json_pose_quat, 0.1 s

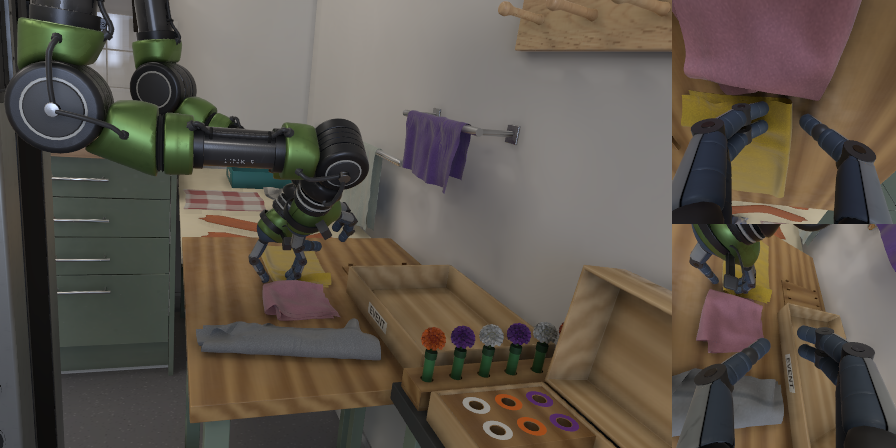R 419 -59 171, 42 69 -59, 82 0 57, 30, tips 0 -24 146, 12 23 147, -12 23 146. L 366 131 21, 6 14 -99, -100 0 -6, 34, tips 0 26 146, 12 -25 147, -12 -25 147. Camera 199 -919 455, 25 93 -28, 97 -23 10
{"right": {"position": [0.419, -0.059, 0.171], "rotation": [0.054, -0.547, -0.704, -0.450], "gripper": 0.030, "thumb": [0.000, -0.024, 0.146], "index": [0.012, 0.023, 0.147], "middle": [-0.012, 0.023, 0.146]}, "left": {"position": [0.366, 0.131, 0.021], "rotation": [0.070, -0.706, 0.705, 0.031], "gripper": 0.034, "thumb": [0.000, 0.026, 0.146], "index": [0.012, -0.025, 0.147], "middle": [-0.012, -0.025, 0.147]}}

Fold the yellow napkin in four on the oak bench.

{"right": {"position": [0.419, -0.060, 0.171], "thumb": [0.000, -0.023, 0.146], "index": [0.012, 0.023, 0.146]}, "left": {"position": [0.366, 0.131, 0.018], "thumb": [0.000, 0.025, 0.146], "index": [0.012, -0.024, 0.147]}}
